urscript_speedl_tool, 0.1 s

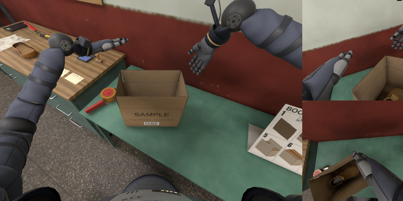R 121 298 428, -77 63 -2, 53 66 53, 30, tips 56 104 75, 27 143 97, 4 153 102, -17 145 98, -40 123 85. L -146 331 501, 53 84 9, -39 34 -86, 30, tips 56 -104 74, 26 -143 97, 5 -154 102, -18 -145 98, -40 -123 85. Base. Head 0 52. Camera 1460, 0 79 62, 100 0 0

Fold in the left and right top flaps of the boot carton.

speedl(in_tool([0.000, 0.033, -0.026, 0.21, 0.48, 0.48]), a=5) # right
rq_move(175) # right
set_thumb([0.000, 0.000, 0.000]) # right
set_index([0.000, 0.000, 0.000]) # right
set_middle([0.000, 0.000, 0.000]) # right
set_ring([0.000, 0.000, 0.000]) # right
set_little([0.000, 0.000, 0.000]) # right
speedl(in_tool([-0.035, -0.021, 0.027, 0.14, -0.44, 0.97]), a=5) # left
rq_move(176) # left
set_thumb([0.000, 0.000, 0.000]) # left
set_index([0.000, 0.000, 0.000]) # left
set_middle([0.000, 0.000, 0.000]) # left
set_ring([0.000, 0.000, 0.000]) # left
set_little([0.000, 0.000, 0.000]) # left
set_base([0.000, 0.000, 0.00])
set_head([0.00, 0.00])
